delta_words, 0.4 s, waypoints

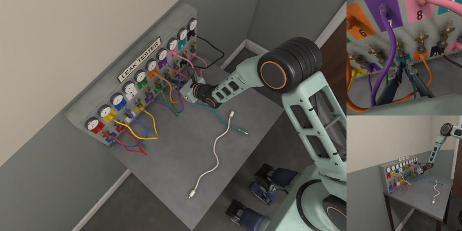R -85 870 504, -62 54 56, 67 0 74, 13. Base. Camera 938, -9 93 36, 100 10 0

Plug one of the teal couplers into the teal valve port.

R right 2 up 1 near 4 tipaway 0 close 13 B500500500
